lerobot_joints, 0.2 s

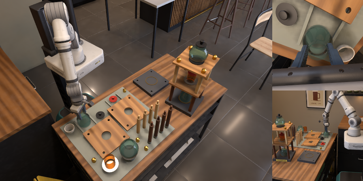R joints 37 35 121 0 24 -58, 415 -269 94, 0 0 -100, 35 -94 0, 44. Torso joints 545. Camera 1094 -644 1082, -40 55 -73, 79 61 2
{"j1.pos": 37.1, "j2.pos": 35.1, "j3.pos": 120.9, "j4.pos": 0.1, "j5.pos": 24.2, "j6.pos": -57.5, "grip.pos": 40, "t1.pos": 544.5}

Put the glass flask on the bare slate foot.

{"j1.pos": 37.2, "j2.pos": 35.1, "j3.pos": 120.9, "j4.pos": 0.0, "j5.pos": 24.1, "j6.pos": -57.6, "grip.pos": 5, "t1.pos": 544.5}
